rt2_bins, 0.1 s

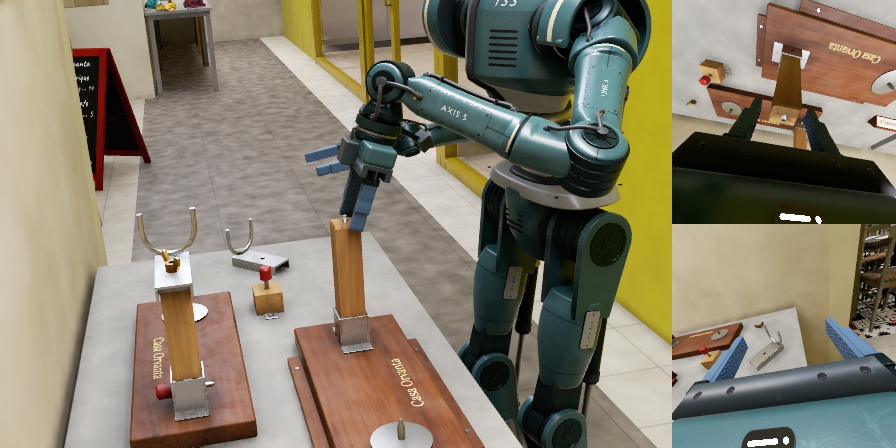R 379 -273 998, 98 -13 -13, -13 -99 -2, 110. L 499 235 1058, 32 -6 -94, 16 99 -1, 60. Base. Camera 924 1339 1477, -32 -88 -34, -93 36 -6

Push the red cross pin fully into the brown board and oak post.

0 128 128 128 128 128 128 0 128 113 132 128 128 122 116 128 128 128
